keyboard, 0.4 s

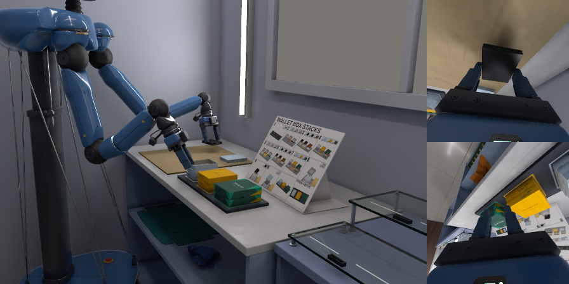R -87 384 1395, 48 88 -8, 17 0 99, 32. L -4 441 2102, 20 95 -24, 77 -1 64, 68. Base. Camera 513, 0 21 98, 100 -1 0

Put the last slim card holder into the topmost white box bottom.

L> a8 r16 s93 q13 x8
